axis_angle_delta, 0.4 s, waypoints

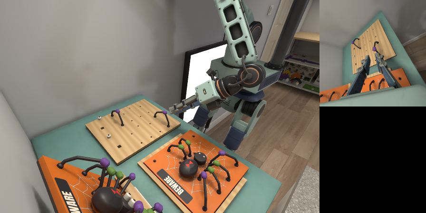R 471 51 103, 38 -66 -66, -88 -3 -47, 21. Camera 848 439 486, -50 -66 -57, -80 60 2

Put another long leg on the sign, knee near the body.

position: -0.7 -3.6 -0.9; rotation: -0.05 0.10 0.99 3.1
